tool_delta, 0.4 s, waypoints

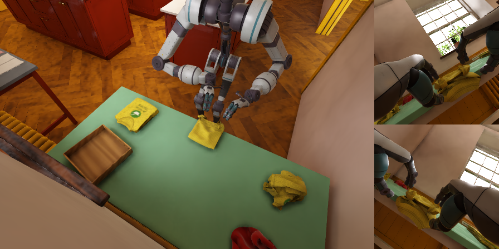R 158 927 787, -19 61 -77, -15 -79 -59, 51, tips 21 22 153, 30 94 154, 6 94 154. L 288 925 715, -55 61 -57, 43 79 44, 51, tips 22 -22 153, 30 -94 155, 6 -93 155. Base. Camera 974, 2 82 58, 100 -2 0

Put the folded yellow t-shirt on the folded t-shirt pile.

R499507497505500500511t500493500i500507500m500507500 L499492499495500500509t500506500i500494500m500494500 B500500500
